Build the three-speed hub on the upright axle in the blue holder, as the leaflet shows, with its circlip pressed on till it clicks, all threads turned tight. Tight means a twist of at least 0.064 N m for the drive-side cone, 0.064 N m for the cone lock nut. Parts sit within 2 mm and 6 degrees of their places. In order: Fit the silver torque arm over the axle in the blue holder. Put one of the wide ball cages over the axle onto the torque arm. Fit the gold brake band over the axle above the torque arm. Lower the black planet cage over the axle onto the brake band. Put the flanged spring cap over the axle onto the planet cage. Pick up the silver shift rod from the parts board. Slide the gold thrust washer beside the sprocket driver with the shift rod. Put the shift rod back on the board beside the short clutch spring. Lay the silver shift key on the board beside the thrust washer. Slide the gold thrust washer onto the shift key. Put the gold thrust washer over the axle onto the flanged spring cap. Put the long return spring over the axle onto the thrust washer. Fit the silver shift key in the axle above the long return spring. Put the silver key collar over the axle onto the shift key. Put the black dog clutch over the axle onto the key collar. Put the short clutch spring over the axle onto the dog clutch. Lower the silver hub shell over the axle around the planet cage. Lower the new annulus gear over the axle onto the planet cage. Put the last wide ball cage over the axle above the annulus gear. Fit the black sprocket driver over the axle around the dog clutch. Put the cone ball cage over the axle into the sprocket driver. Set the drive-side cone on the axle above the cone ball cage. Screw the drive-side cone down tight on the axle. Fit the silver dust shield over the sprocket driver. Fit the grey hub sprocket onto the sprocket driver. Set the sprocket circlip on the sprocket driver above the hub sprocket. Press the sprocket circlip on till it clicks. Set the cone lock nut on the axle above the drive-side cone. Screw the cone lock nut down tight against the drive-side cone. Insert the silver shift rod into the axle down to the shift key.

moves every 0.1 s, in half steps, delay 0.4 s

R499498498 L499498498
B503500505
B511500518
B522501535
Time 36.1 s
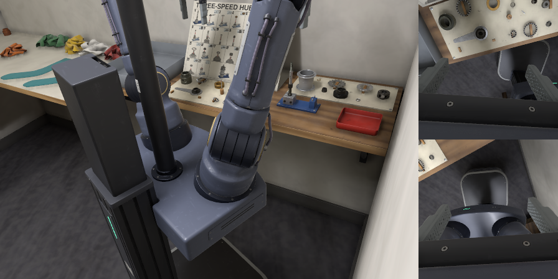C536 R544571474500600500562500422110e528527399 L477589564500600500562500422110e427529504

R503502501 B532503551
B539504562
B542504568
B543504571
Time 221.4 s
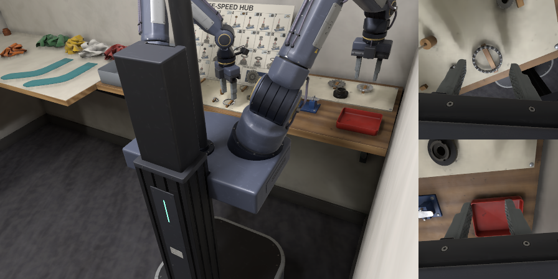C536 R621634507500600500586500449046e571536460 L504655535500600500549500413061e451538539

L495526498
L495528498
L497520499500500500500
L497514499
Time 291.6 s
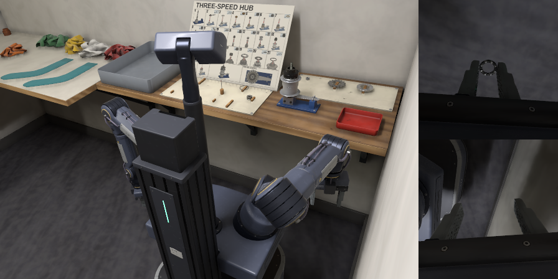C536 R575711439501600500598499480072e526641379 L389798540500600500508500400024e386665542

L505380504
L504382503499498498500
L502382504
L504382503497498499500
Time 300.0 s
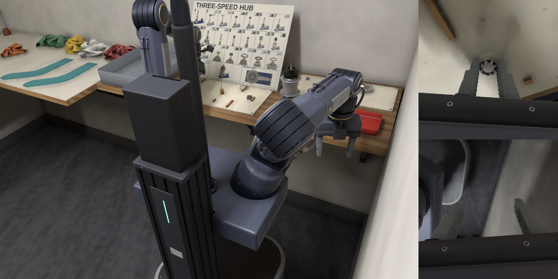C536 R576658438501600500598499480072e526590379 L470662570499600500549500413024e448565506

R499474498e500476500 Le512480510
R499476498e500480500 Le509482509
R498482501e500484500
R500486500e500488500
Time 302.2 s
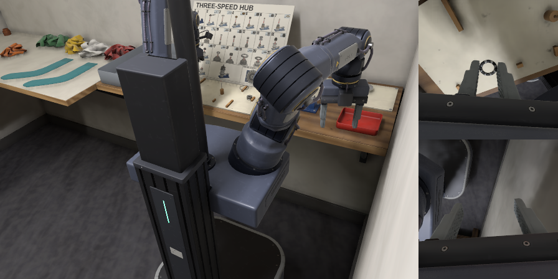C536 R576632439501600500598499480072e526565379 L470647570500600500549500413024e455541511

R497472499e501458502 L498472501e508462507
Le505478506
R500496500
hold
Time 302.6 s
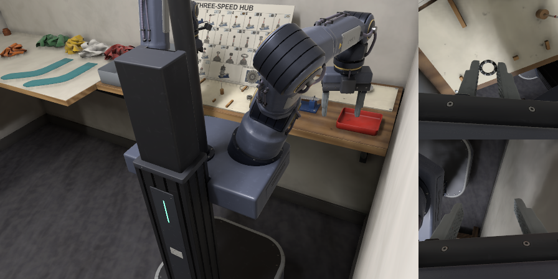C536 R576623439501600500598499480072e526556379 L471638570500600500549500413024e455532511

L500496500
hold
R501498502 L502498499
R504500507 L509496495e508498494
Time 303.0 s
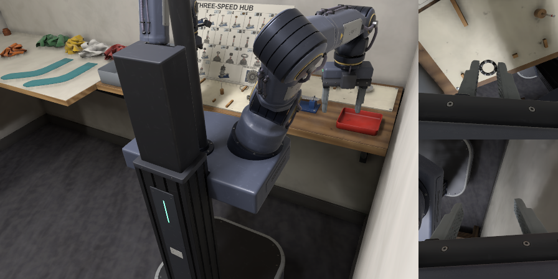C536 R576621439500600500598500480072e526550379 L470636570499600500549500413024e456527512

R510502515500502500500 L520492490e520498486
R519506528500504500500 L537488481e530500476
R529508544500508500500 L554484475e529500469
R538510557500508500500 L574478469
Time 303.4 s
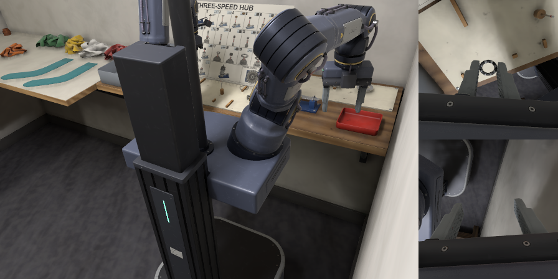C536 R576621439501600500598499480072e526550379 L471636570500600500549500413024e456527512

R544512569500510500500 L588472462
R550512576502510499500 L597470457499500498500
R552514579502512499500 L601470455
R552514581502512499500 L598470455
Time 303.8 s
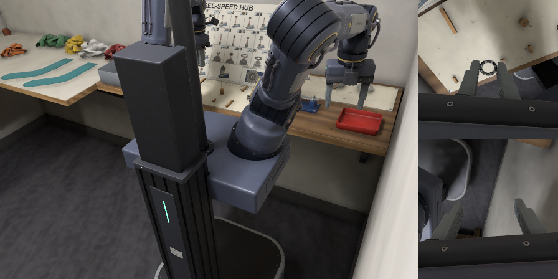C536 R580622446500600500597500477072e533545385 L480633566499600500549501413024e461527507

R552514581502512499500 L600470454
R552512579502512499500 L601470455
R552512579502512499500 L601470455e538514474
R550512580502510499500 L598472455e538514478
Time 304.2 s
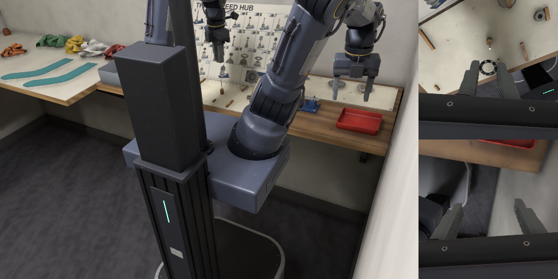C536 R592626463500600499595500469072e549532408 L502626556500600500549500413024e470527497

R550514580502510499500 L596474455
R550514576502512499500 L591480458
R551514577500512500500 L591484458
R548512577500510500500 L587490460
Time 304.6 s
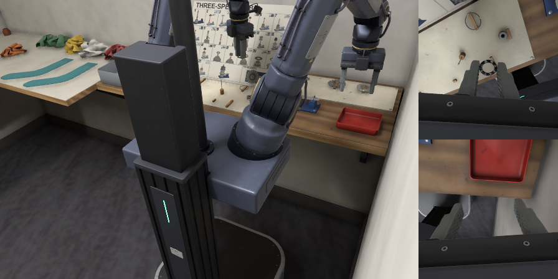C536 R602628478500600500592500462072e557529424 L521621548500600500549500413024e476530492

R543510572502510499500 L582496463
R539510563502510499500 L579498462
R529506548502508499500 L574498465
R520504535 L564498467e545536484
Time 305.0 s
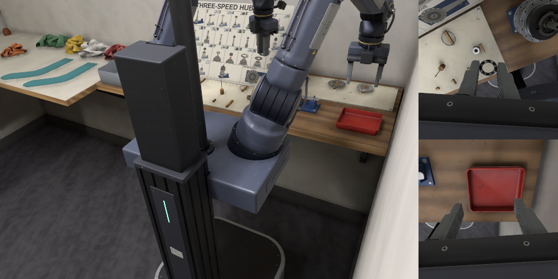C536 R612632494500600499589500455072e564530445 L540617540500600500549500413024e486534488

R510502520 L550498475
R504500507 L534498483
L521498489
R498496501500502500500
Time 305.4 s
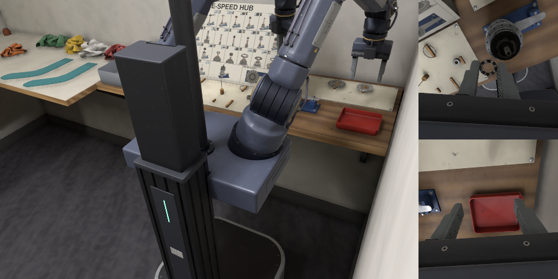C536 R620634506500600500586500449072e570535459 L557617533500600500549500413024e495540485

hold
hold
hold
hold
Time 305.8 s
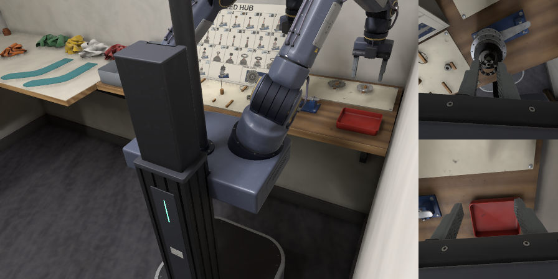C536 R622634507500600500586500449072e571536461 L564617529500600500549500413024e501545483

R495498498
R493498499
R493496499
hold
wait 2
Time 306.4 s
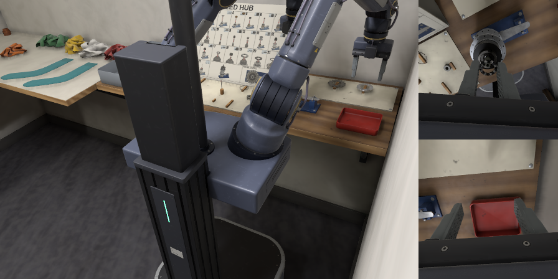C536 R621634507500600500586500448072e571536461 L564617529500600500549500413024e501545483

L495502498
L492508497
L489518497
L489528497
L491534496
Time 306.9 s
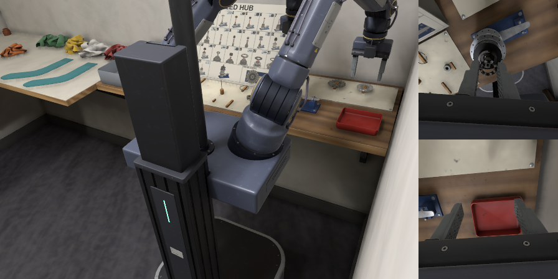C536 R621634507500600500586500448072e571536461 L564617529500600500549500413024e501545483

L495536498
L497530499
L497522499
L496512500
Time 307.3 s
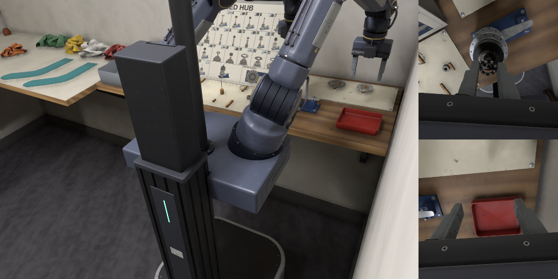C536 R621634507500600500586500448072e571536461 L562622529500600500549500413024e501545482

L496506500
hold
hold
hold
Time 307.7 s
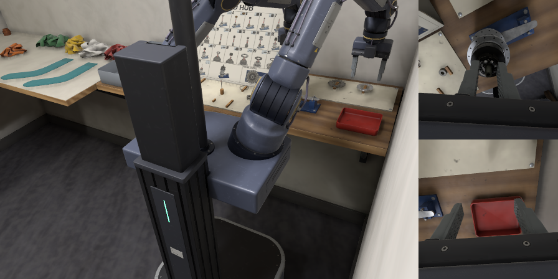C536 R621634508500600500586500448072e571536461 L562628529500600500549500413024e503547482

hold
L497496499
hold
hold
L499498498
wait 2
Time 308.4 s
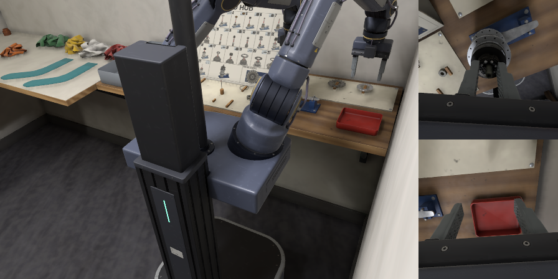C536 R621634508500600500586500448072e571536461 L562628529500600500549500413024e503547482

hold
L496498500
hold
L496498500
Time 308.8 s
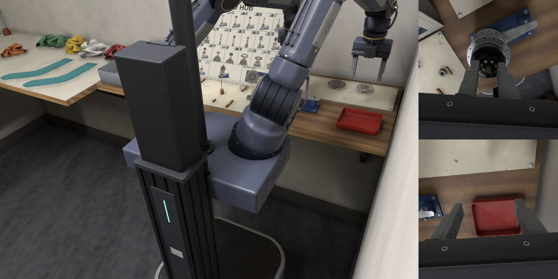C536 R621634508500600500586500448072e571536461 L562628529500600500549500413024e503547482

L496498500
hold
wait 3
L499500498
hold
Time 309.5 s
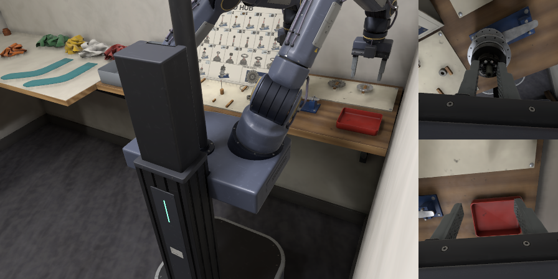C536 R621634508500600500586500448072e571536461 L562628529500600500549500413024e503547482

hold
hold
L497498499502500499510
hold
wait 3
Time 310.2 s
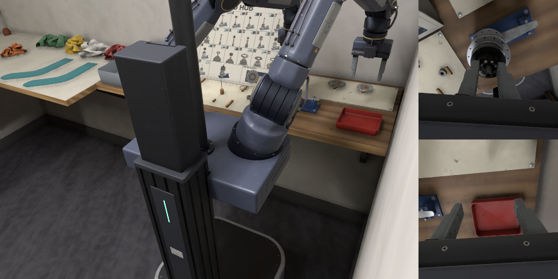C536 R621634508500600500586500448072e571536461 L562628529500600500549500413024e503547482

hold
hold
hold
hold
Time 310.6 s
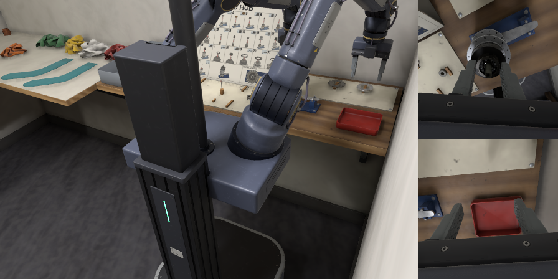C536 R621634508500600500586500448072e571536461 L562628529500600501549500413034e503547481

hold
L496492500
L496486500
L496476500500498500500
L493468499500496500500
L486462503500492500500
L475462504500488500500
L463468507500480500500
L454476510500474500500
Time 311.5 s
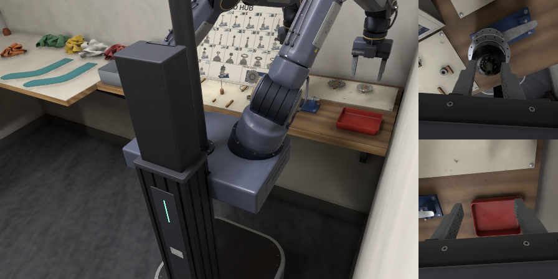C536 R621634508500600500586500448072e571536461 L562626529500600500549500413034e502546481

L444484513500468500500
L439490513500464500500
L437494514500464500500e470480495
L440494515500466500500e471482497
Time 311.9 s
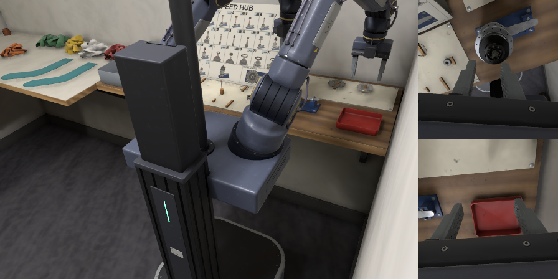C536 R621634508500600500586500448072e571536461 L558618530500600501557500418034e498543480

R497498499 L448492513500472500500
L457494508500476500500
L470496506500484500500
L479498504500490500500
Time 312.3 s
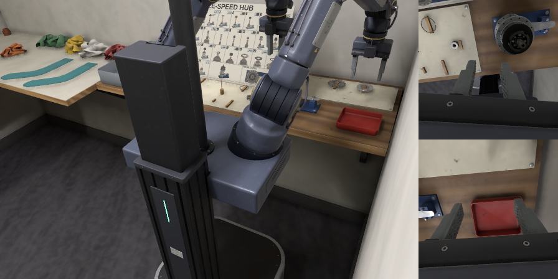C536 R621634507500600500586500448072e571536461 L546616532500600500575500433034e492539478

hold
L494498501
hold
hold
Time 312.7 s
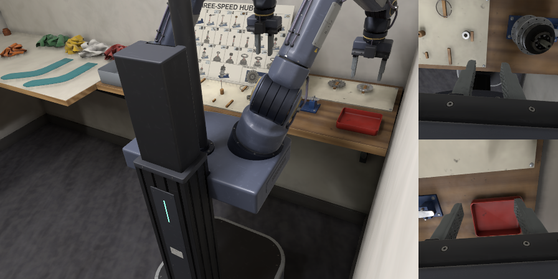C536 R621634507500600500586500448072e571536461 L538615535501600500585500447034e488537477

hold
L497496499500498500500
L497490499502496499500
L495478498504496495500
L492466497507494492500
L492456497509492491500
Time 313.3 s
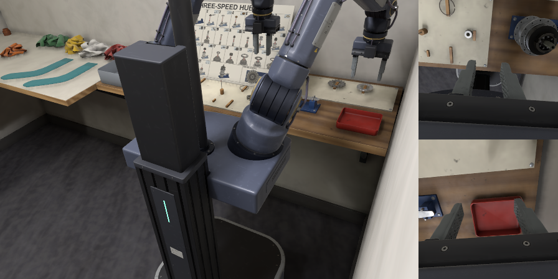C536 R621634507500600500586500448072e571536461 L537615535501600500586500449034e488537476

L490446498510488488500e459482485
L487436497511486486500e445478485
L480428497510484484500e435478483
L475424495511480481500e430482482
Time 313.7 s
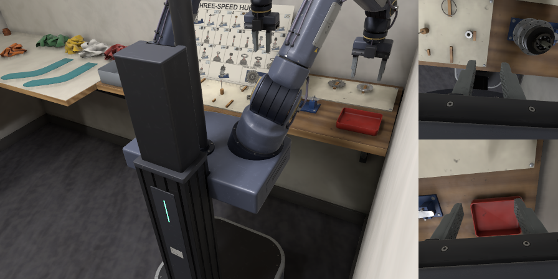C536 R621634507500600500586500448072e571536461 L536611535503600503588499452034e485535474

L471422497509478478500e423482485
L467422497505476475500e414482490
L462424499502476474500e411482501
L459430503498474474500e406486510
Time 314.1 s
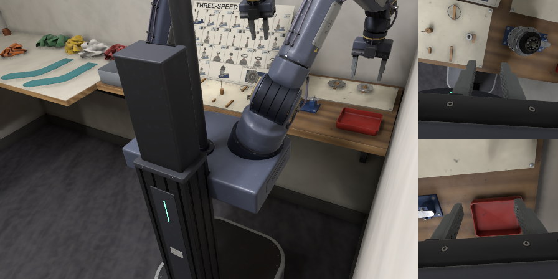C536 R621634507500600500586500448072e571536461 L534599535512599511591493460034e474531471

L454438506494474474500e404488520
L452448511489472474500e403492529
L454462515487472475500e406496541
L459478521483472480500e416500552
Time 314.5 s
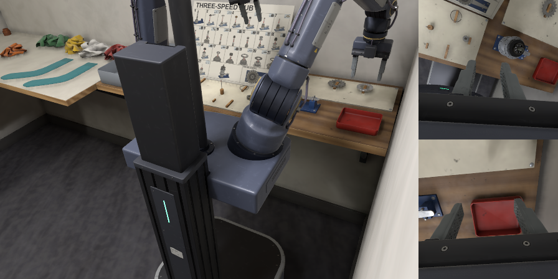C536 R621634507500600500586500448072e571536461 L528583534526595518594479475034e457528469

L461490524478472482500e423502564
L468506530475472486500e435504571
L477522530472472489500e446506579
L483538529470472495500e461508587
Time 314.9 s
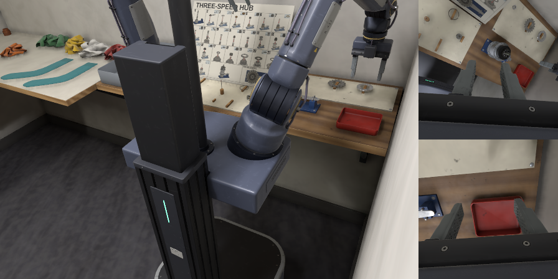C536 R621634507500600500586500448072e571536461 L519573536540590518592461495034e437526474

L493550526473474500500e476510586
L502562521474476506500e492510590
L508572516474478511500e507510588
L512576510478478514500e521508581
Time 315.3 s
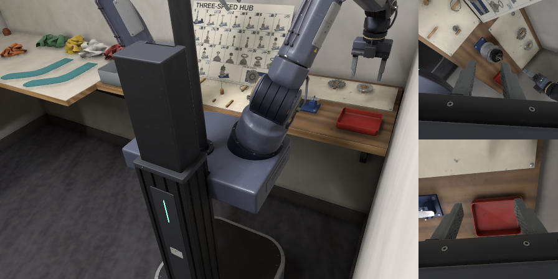C536 R621634508500600500586500448072e571536461 L513573542546588511585452521034e423527489

L515580503481480516500e533508573
L516582496483482520500e543508566
L516584492487484522500e552508559
L515580490492484524500e557506550
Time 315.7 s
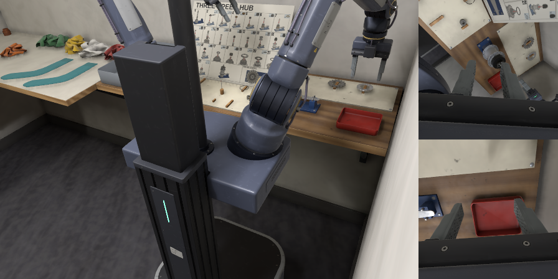C536 R621634508500600500586500448072e571536461 L513586547542591502581462544034e421529507

L511574490497486524500e558506538
L507568487500488522500e557504529
L504562487501490520500e556504521
L503556487503492519500e555504515
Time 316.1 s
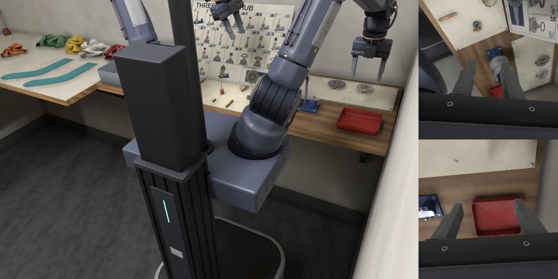C536 R621634508500600500586500448072e571536461 L517603547529595495578479558034e429530520

L502548490504492516500e550504510
L500540491505494515500e544504507
L499530494505494511500e535502502
L497524495505496509500e530502501
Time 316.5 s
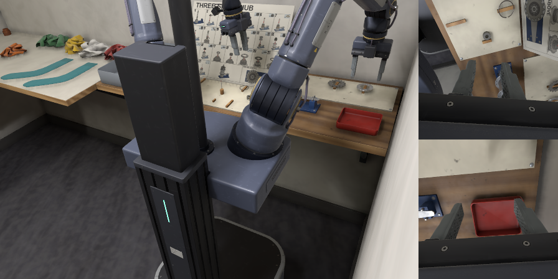C536 R621634508500600500586500448072e571536461 L519619545512599495575494566034e443532527

L496516497504498507500
L496510497
hold
hold
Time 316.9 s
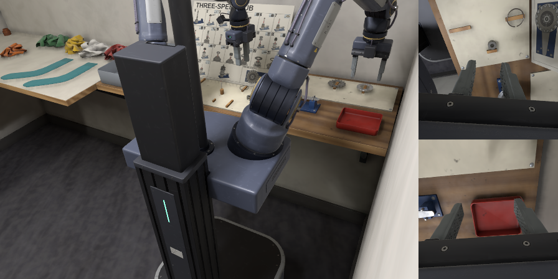C536 R621634507500600500586500448072e571536461 L519627544503600499572499569034e451532528

hold
L499508498
L502518499
L506536499
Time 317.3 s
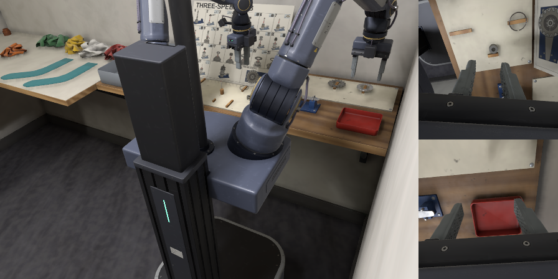C536 R621634507500600500586500448072e571536461 L519629543500600500572500570034e452532528

L511554499
L515572499
L517580498
L516574496
L513564495
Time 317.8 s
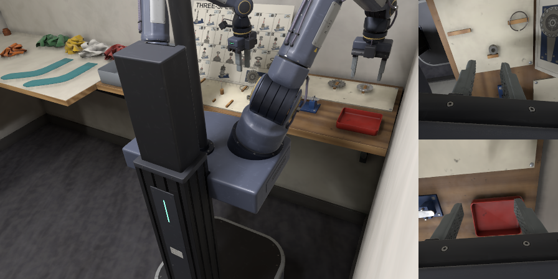C536 R621634507500600500586500448072e571536461 L520633543500600500572500570034e454533530

L508546498
L504528500
L502512499
hold
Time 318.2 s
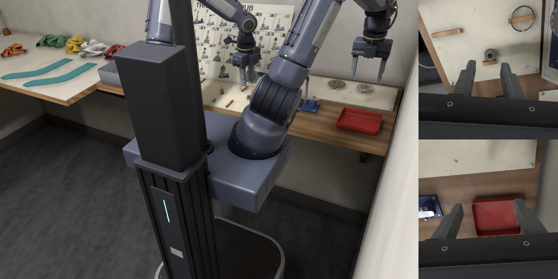C536 R621634508500600500586500448072e571536461 L523648543499600500572501570034e465538535

hold
hold
L497504499
L497512499
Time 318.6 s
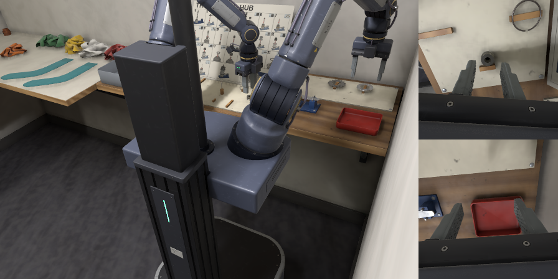C536 R621634507500600500586500448072e571536461 L525655543500600500572500570034e470541536

L497522499
L497526499
L497526499
L499520498
